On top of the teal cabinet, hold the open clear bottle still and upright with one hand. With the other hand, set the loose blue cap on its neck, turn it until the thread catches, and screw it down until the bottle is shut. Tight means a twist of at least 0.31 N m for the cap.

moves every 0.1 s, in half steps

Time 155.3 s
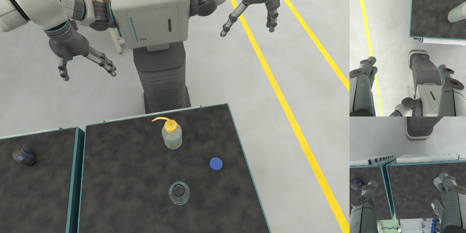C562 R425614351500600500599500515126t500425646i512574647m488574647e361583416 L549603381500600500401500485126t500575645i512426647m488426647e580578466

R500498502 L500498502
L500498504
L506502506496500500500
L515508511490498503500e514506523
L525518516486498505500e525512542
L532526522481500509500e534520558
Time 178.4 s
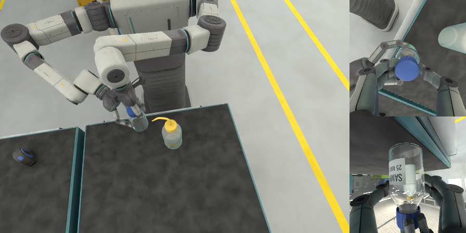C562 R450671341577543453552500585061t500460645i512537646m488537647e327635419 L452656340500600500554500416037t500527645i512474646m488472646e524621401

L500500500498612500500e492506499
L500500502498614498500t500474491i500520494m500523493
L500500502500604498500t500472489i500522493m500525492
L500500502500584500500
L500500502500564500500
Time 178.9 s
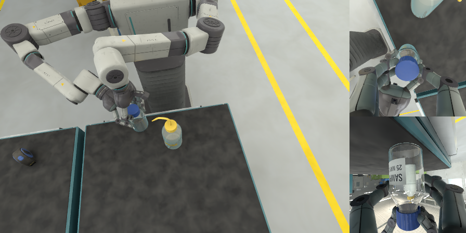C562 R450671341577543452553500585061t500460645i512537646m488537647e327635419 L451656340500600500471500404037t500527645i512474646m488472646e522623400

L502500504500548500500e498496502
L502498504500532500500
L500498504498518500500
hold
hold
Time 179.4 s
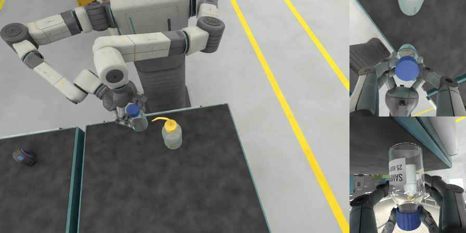C562 R450671341576543452554500584061t500460645i512537646m488537647e327635420 L451656340500600499454500411037t500527645i512474646m488473646e523622400

hold
L502500504500502500500t500485496i500512497m500512497
L502500504500500500500t500499500i500501500m500501500
Lt500501500i500499500m500499500
L502496502t500501500i500498500m500498500
L504480504t500501500i500498500m500498500e494486504
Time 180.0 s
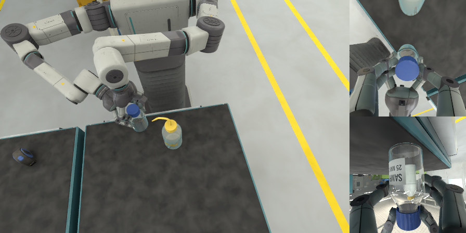C562 R450671341577543452553500585061t500460645i512537646m488537647e327635419 L451656340501600500455500411041t500530645i512472646m488471647e522622400

L506458506t500502500i500498500m500498500e493466511
L515432519t500509500i500491500m500492500e503454514
L529420534t500516500i500486500m500487500e522438520
L546426553t500515500i500485500m500486500e554440522
R504496502 L557444564t500509500e574448525
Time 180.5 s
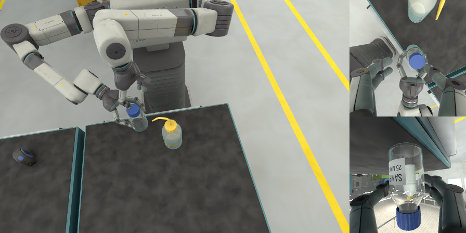C562 R450671341577543453552500585061t500460645i512537646m488537647e327635419 L458640348500600499454499411070t500545645i512458647m488457647e529609405

R497486486 L552462556e564464521
R487476465 L541470543e545476517
R481472433 L520484525
R479476411
R487482401498500498500
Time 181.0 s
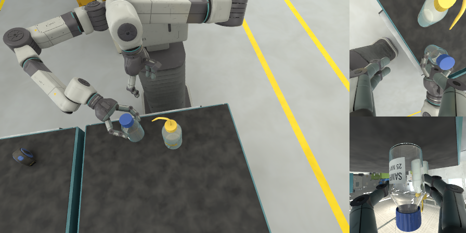C562 R446667326577543453552500585060t500460645i512537646m488537647e329637416 L464635355500600499454499411075t500546645i512455646m488455647e540604408

R501488400
R519492402
R535492405
R549494410
R558496415i500474495m500473492
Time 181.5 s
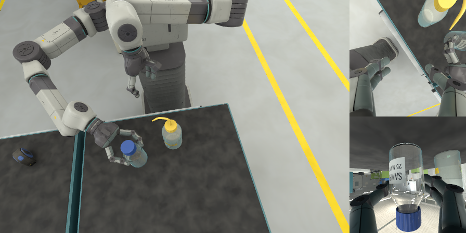C562 R453667300578542453552500586060t500460645i512537646m488537647e342641400 L464635355500600499454500411075t500546645i512455646m488455647e540604408

R566494421
R575496426e596502437
R583494434
R586494439
R586496445
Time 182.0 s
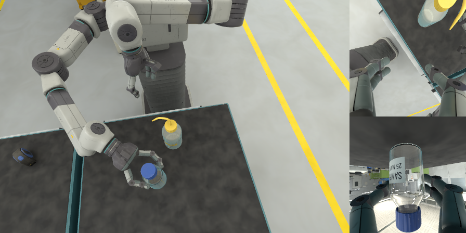C562 R473667282578542453551499586060t500459645i512537646m488537646e366642385 L464635355500600500454500411075t500546645i512455646m488455647e540604408

R587498451
R575502462
R558504474
R543506483
R533508490
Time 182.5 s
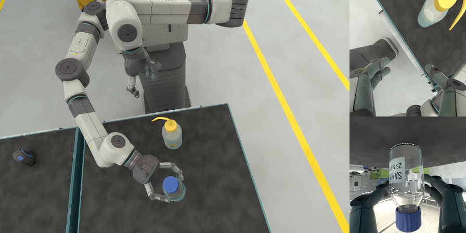C562 R489669273578542453552500586060t500459645i512537646m488537646e388646379 L464635355500600500454500411075t500546645i512455646m488455647e540604408

R527508492
R524510494
hold
hold
R500500504
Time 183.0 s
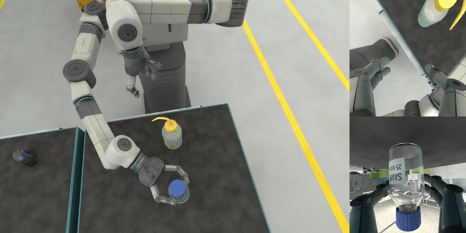C562 R492671271578542453552500585060t500459645i512537646m488537646e395647379 L464635355500600499454500411075t500546645i512455646m488455647e540604408

hold
hold
Rt500525495i500480497m500479495
Rt500509499i500493499m500493499
Rt500499500i500501500m500501500
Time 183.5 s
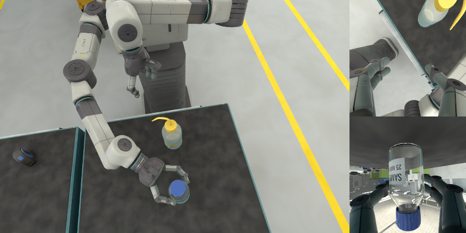C562 R493671271577542453552500585062t500458645i512538646m488538646e395648379 L464635355500600500454500411075t500546645i512455646m488455647e540604408

Rt500499500i500501500m500501500
Rt500499500i500502500m500501500
Rt500498500i500502500m500502500
R500496504t500495500i500506500m500507500 L502496504
Rt500489500i500512500m500514500
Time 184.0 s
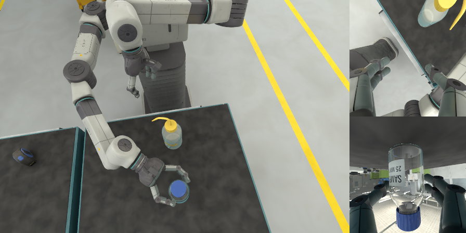C562 R492672271578542453552500585069t500455645i512541646m488541646e395648379 L464635355500600500454500411075t500546645i512455646m488455647e540604408

Rt500491500m500512500
Rt500495500m500507500
hold
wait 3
R498496504
R481494515
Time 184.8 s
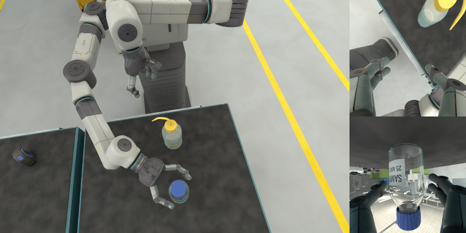C562 R492672271578542453552500585088t500447645i512552646m488552647e395648379 L464635355500600500454500411075t500546645i512455646m488455647e540604408

R458490529
R427478548
R410468559
R418466554
R441476542
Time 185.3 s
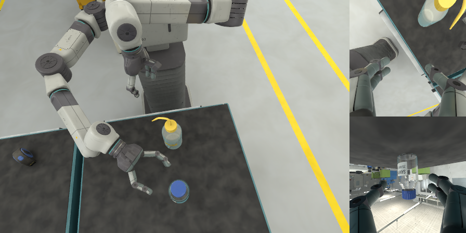C562 R473666283577541452553500585088t500447645i512552646m488552647e370642384 L464635355500600499454500411075t500546645i512455646m488455647e540604408

R474486522
R495494508
hold
hold
hold
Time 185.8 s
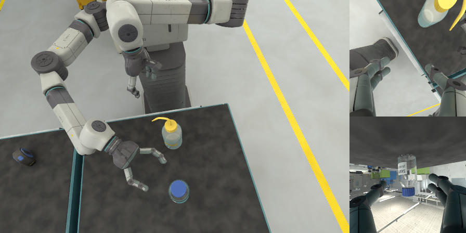C562 R471666284577542453552500585088t500447645i512552646m488552647e366641385 L464635354500600500454500411075t500546645i512455646m488455647e540604408

hold
hold
hold
R502496502
hold
hold
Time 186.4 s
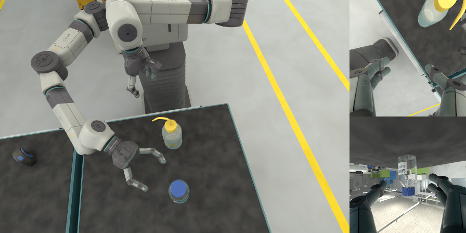C562 R471665284578542453552500585088t500447645i512552646m488552647e366641385 L464635355500600500454500411075t500546645i512455646m488455647e540604408

R502496504
hold
hold
hold
hold
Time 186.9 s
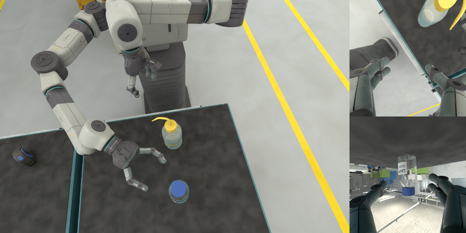C562 R471665284578542453552500585088t500447645i512552646m488552647e366641385 L464635355500600500454500411075t500546645i512455646m488455647e540604408

hold
hold
hold
hold
hold
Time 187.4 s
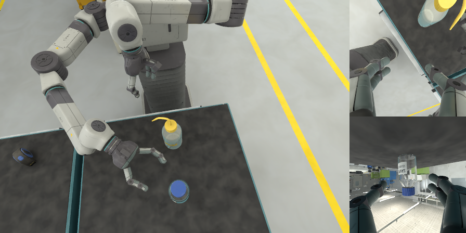C562 R471665284578542453552500585088t500447645i512552646m488552647e366641385 L464635355500600500454500411075t500546645i512455646m488455647e540604408

done
